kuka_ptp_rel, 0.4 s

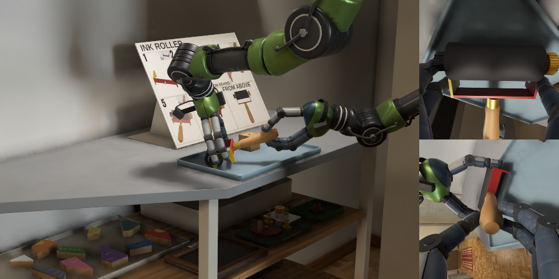R joints -30 -8 66 155 -54 2, 470 65 80, 75 57 -35, -5 -48 -88, 20, tips 0 -18 145, 12 20 147, -12 18 146. L joints 2 20 60 46 -75 118, 558 137 43, -25 -20 -95, 56 -83 3, 109, tips 0 67 146, 12 -66 147, -12 -52 147. Torso joints 747. Base. Camera -484 1368 473, 64 -73 -25, -75 -66 1

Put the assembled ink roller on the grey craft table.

R: PTP_REL {A1 1.45, A2 0.09, A3 0.47, A4 -6.53, A5 -0.11, A6 -0.10}
R: GRIP(26.1)
R: SET_thumb({thumb_x 0.0, thumb_y -10.2, thumb_z 2.1})
R: SET_index({index_x 0.0, index_y 9.9, index_z 2.0})
R: SET_middle({middle_x 0.0, middle_y 7.8, middle_z 1.7})
L: PTP_REL {A1 0.00, A2 0.03, A3 -0.05, A4 0.01, A5 0.01, A6 -0.02}
L: GRIP(94.8)
L: SET_thumb({thumb_x 0.0, thumb_y -1.9, thumb_z 0.3})
L: SET_index({index_x 0.0, index_y -1.1, index_z 0.0})
